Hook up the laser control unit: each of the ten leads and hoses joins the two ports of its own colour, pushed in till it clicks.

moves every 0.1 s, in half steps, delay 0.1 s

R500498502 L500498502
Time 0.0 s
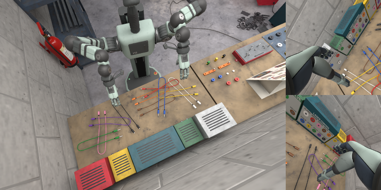C569 R449696322500600500520500402080t513490603i518589604m503590605r489590602e392647388 L544677353500600501481499598081t513510603i518411604m503411605r489410602e570639433

R500494502 L500494502
R500484502e502486498 L500484502e500486498
R500470502e500470498 L500470504e502470498
R500458504e500458498 L498458504e500458498
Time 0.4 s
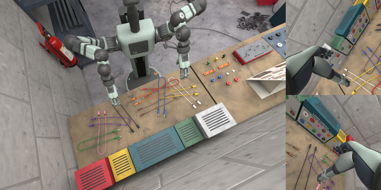C569 R449692322500600500520500402080t513490603i518589604m503590605r489590602e392643388 L544673353499600501481499598081t513510603i518411604m503411605r489410602e570636433

R498448504e502454500 L498448504e496454498
R498446502e504454500 L500446502e494454498
R500454502e504458498 L500454502e498458498
R500458502e502460498 L500460502e500460498
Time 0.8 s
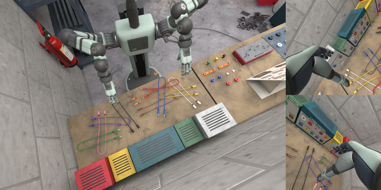C569 R449682322500600500520500402080t513490603i518589604m503590605r489590602e393633389 L544662353500600501481499598081t513510603i518411604m503411605r489410602e569626433

R500460502e502460498 L500460502e500460498
R500458502e502460498 L500458502e500460498
R500460504e502460498 L500460502e500460496
R500458504e502460498 L500458502e500460498
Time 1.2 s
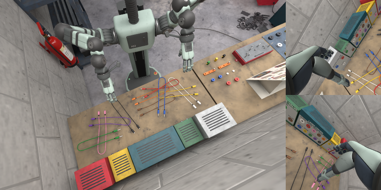C569 R449673322500600500520500402080t513490603i518589604m503590605r489590602e393624389 L544653353500600501481499598081t513510603i518411604m503411605r489410602e569617433

R500456502e502460498 L500458504e500460498
R500460502e502462496 L500460504e500460498
R500470502e498464494 L500470502e504464496
R500484502e498476494 L500484502e506476496
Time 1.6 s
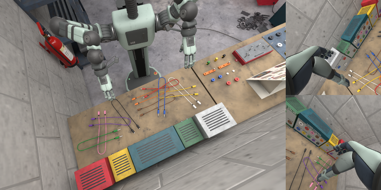C569 R449665322500600500520500402080t513490603i518589604m503590605r489590602e392616389 L544645353500600501481499598081t513510603i518411604m503411605r489410602e570609433

hold
hold
hold
hold
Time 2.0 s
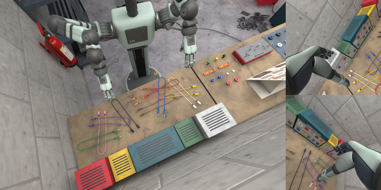C569 R449664322500600500520500402080t513490603i518589604m503590605r489590602e392615388 L544645353499600501481499598081t513510603i518411604m503411605r489410602e570608433

hold
B501496502
B505487508
B511475515
B516463523
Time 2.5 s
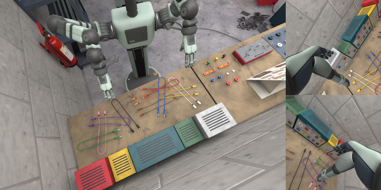C569 R449664321499600500521500402080t513490603i518589604m503590605r489590602e389615383 L544645353499600500480500598081t513510603i518411604m503411605r489410602e566608432

B520453528
B522448532
B524444534
B524444534
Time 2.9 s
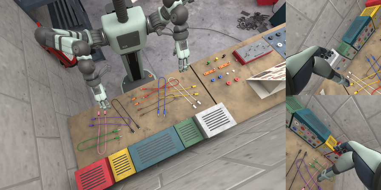C569 R441665304500600501529500404080t513490603i518589604m503590605r489590602e376615362 L532645345500600501471499596081t513510603i518411604m503411605r489410602e548607427

B523447533
B521453530
B517461524
B512471517
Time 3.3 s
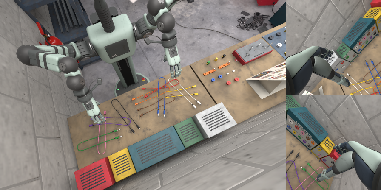C569 R436664288500600500539500408080t513490603i518589604m503590605r489590602e367615340 L523645337500600501462499593081t513510603i518411604m503411605r489410602e532608420

B507483510
hold
hold
hold
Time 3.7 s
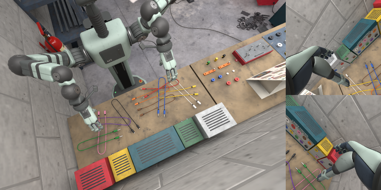C569 R435664283500600500541500409080t513490603i518589604m503590605r489590602e365614336 L520645334500600501460499592081t513510603i518411604m503411605r489410602e529608419

hold
hold
hold
hold
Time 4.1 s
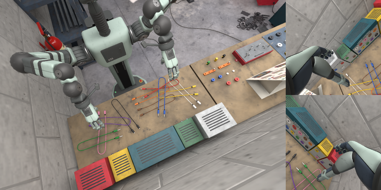C569 R435664284500600500541500409080t513490603i518589604m503590605r489590602e365615336 L521645335499600501460499592081t513510603i518411604m503411605r489410602e529608419

hold
hold
hold
hold
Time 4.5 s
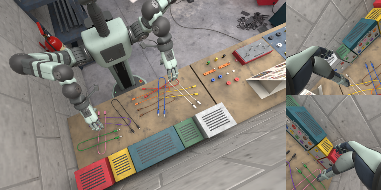C569 R435664284500600500541500409080t513490603i518589604m503590605r489590602e365615336 L521645335499600500460499592081t513510603i518411604m503411605r489410602e528608419

Li499500500m500511500r500504501
Li497500500m500533492r500524499
Li496500500m501548473r501551481
Li496500500m502540461r502551460
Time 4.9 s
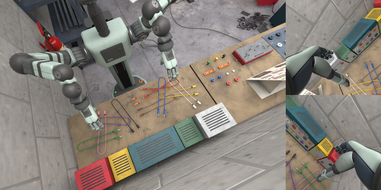C569 R435664284500600500541500409080t513490603i518589604m503590605r489590602e365615336 L521645335499600501460499592076t513510603i516411604m503432602r489424603e528608419

Lm502521465r503531456
Lm501506481
hold
Lr500500496
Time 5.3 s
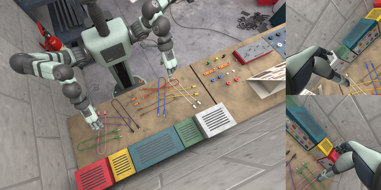C569 R435664284500600500541500409080t513490603i518589604m503590605r489590602e365615336 L521645335499600500460499592060t513510603i513412604m505463564r492466558e528608419

Lm500500499
Ri499500500m500489500r500496501
Ri497500500m500467492r500476499
Ri496500500m501452473r501449481
Ri496500500m502459461r502450459
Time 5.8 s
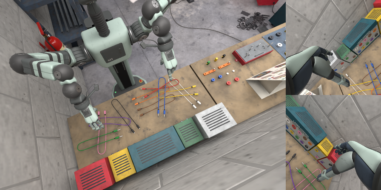C569 R435664284500600500541500409076t513490603i516589604m503568602r489575603e365615336 L521645335499600501460499592060t513511603i513412604m505463562r492467556e528608419

Rm502479465r503470458
Rr502492471
hold
Rr500500495
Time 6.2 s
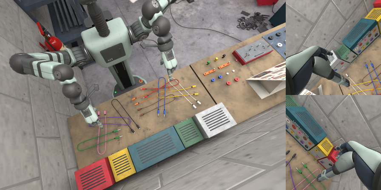C569 R435664284500600500541500409060t513490603i513588604m505537563r492534559e365615336 L521645335499600501460499592060t513511603i513412604m505463562r492467556e528608419

R498504502502500502500t500502501i500497501 L502504502t500497501i500503501
R496514502506498504500t500506501i500494501 L508514502t500494501i500506501
R496528502510496508500t500509501i500491501 L518532500t500491501i500509501
R492550502516494512500t500511501i500490500 L532554499t500490501i500510500
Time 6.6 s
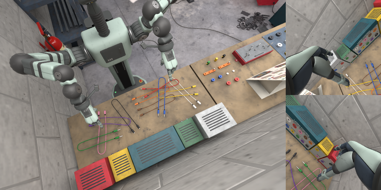C569 R434666284498600503542504409055t513492604i513582606m505537563r492534556e366615335 L522647335499600501460499592054t513507604i513418606m505463562r492467556e531609419

R490568502520492518500t500509501i500494499 L546574497t500489500i500506499
R488582502523492525500t500506499 L556588497500496502500t500489500
R488586502523490527500t500505499i500496499 L560598497498490502500t500490500i500504499
R488576502521490527500t500507499i500493499 L560602497494482504500t500490500i500507500
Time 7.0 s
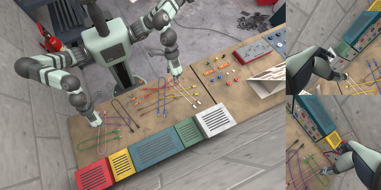C569 R432682284482597518545525414039t513503605i513574606m505537563r492534556e374618329 L532664334499600501458499591037t513494605i513426606m505463562r492467556e541618420

R490558504517492522500t500510500i500490500 L558602497492474508500t500490500i500510500
R492538504512494518500t500510500i500489500 L558604499490462512500t500491500i500511500e540556489
R494518504508496512500t500510500i500489500 L558604499488452512500t500491500i500511500e534554485
R496506502t500509500i500495500 L556602499486448512500t500491498i501512498m500500499r500500499e526550481
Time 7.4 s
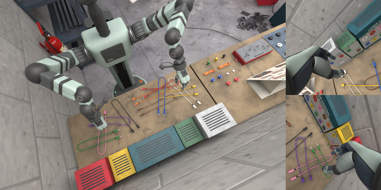C569 R430693284466590527544541420024t513513605i513562605m505537563r492534556e382620326 L545687333493600494438500578020t513483605i513438606m505463562r492467556e549630419

Rt500504500i500497500 L556602499484448512500t500501500i500501500m500501500r500499500
Rt501518495i502480494m500500498r500500498 L554602499482448510500t499500500i500501500m500500501
R498498502t500501500i500498500m499500500r500499500 L552604499482446508500t500492498i500509498m500501500
Rt500505499i500496499 L552606497482444508500t503471489i504529488m500500498r500500498
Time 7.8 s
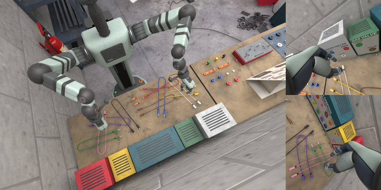C569 R430694285465589528544542421005t513526603i513549603m505537562r492534555e382620326 L558710332490597478412502548014t513480604i513443605m505464563r492466556e553640413

Rt499495502i499509503m500500501r500500501 L550604497480444506500t500500501i499499500m500499500r500501500
Ri499505501 L548606499478442501500m500499501
L544604499478442499500t499512503m500500501r500500501e494564426
L540600497476440497500e486574422
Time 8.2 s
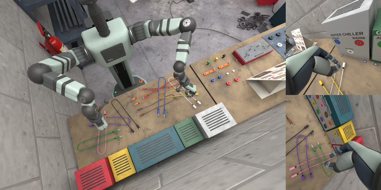C569 R430694285465589528544542421010t513523605i513555605m505537562r492534556e382620326 L570734331500593462400503506007t513475604i513447605m505463562r492467555e553651400

Ri500501500 L534594499478440495500t500502500
L526588499480442494500
L520576498482450494500
L514564500486460494500
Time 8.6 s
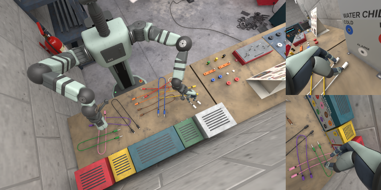C569 R430694284465589528544542421012t513522605i513556605m505537562r492534556e382620326 L578754330522586454407504463012t512478605i512444605m505463562r492466555e547668383

L508546502490470496500
L502530502494482496500
L500514502496490498500
L500504502
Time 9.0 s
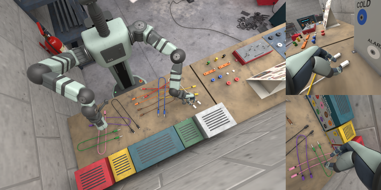C569 R430694284465589528544542421012t513522605i513556605m505537562r492534556e382620326 L580763330534582454416505446012t513478605i512444605m505463562r492466556e542676377

hold
hold
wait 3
R496498504 L498496502
hold
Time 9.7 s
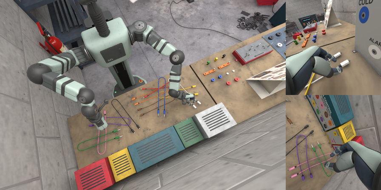C569 R430694285465589528544542421012t513522605i513556605m505537562r492534556e382620326 L580763330535582454417504445012t513478605i512444605m505463562r492466556e542677377

hold
hold
L502504502
L508510500
L514518496
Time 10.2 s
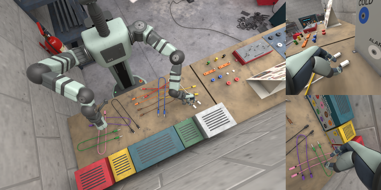C569 R429693285465589528544542421012t513522605i513556605m505537562r492534556e382620326 L581764330535582454417504445012t513478605i512444605m505463562r492466556e541677377

L518526492498500500500
L516528494
L512524494
L506518498
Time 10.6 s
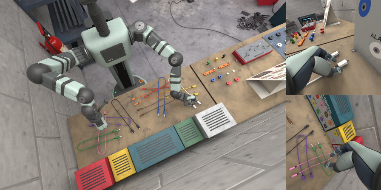C569 R429693285465589528544542421012t513522605i513556605m505537562r492534556e382620326 L585769328535581453417504445012t513478605i512444605m505463562r492466555e539682376

L500510498t500497500i500501500
L500504500t500494500i500504500
L500502500
L502504500t499495500i500504500
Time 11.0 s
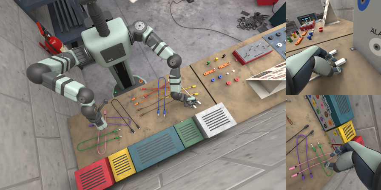C569 R429693285465589528544542421012t513522605i513556605m505537562r492534556e382620326 L585771328535581453417504445008t513475605i513446605m505464562r492466555e538684375

Lt499495500i500505500
L502496502t500495499i501505499
L502488502t501485494i503515494m500500498r500500498
L500472502t502476489i504523489m500500497
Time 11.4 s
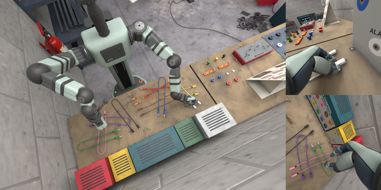C569 R429694285465589528544542421012t513522605i513556605m505537562r492534556e382620326 L586771327535581453417504445004t513473605i513448606m505464562r492466555e539683376

L498460504t501484494i502515494r500500497
L498464502t501488496i501510496m500500497
L498476502500500498500t501489496m500500497r500500498
L498486502r500500498
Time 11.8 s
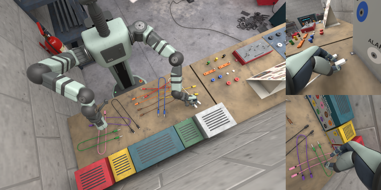C569 R429693285465589528544542421012t513522605i513556605m505537562r492534556e382620326 L586765327535581453417504445003t513472604i513448605m505463559r492466552e541678377

Lm500500497r500500498
hold
Lt502489496m500500497r500500498
L498496502
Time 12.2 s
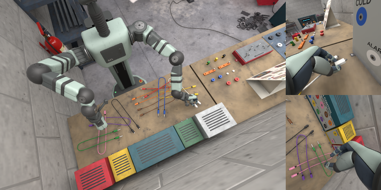C569 R429693285465589528544542421012t513522605i513556605m505537562r492534556e382620326 L586764327535581453417505445003t513472604i514448605m505463555r492466550e541678377

L498484502
L498466502498502502500m500499499r500499498
L494440498498504506500
L490424496496508512500
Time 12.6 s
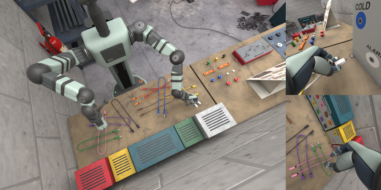C569 R429693285465589528544542421012t513522605i513556605m505537562r492534556e382620326 L585759327534581452416503446004t513472604i514448605m505463553r492465548e543672379

L484428486494512518500
L481448478491514522500r500499499
L483488470491514524500
L487524466493514522500
